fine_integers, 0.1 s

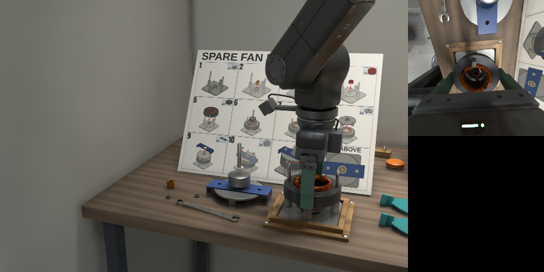R 304 256 55, 0 0 -100, 100 1 0, 99. Base. Camera -423 157 383, 88 37 -30, 38 -92 -2
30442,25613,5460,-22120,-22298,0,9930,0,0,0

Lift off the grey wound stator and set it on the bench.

30553,25591,7689,-22122,-22304,11,8950,4,1,-1
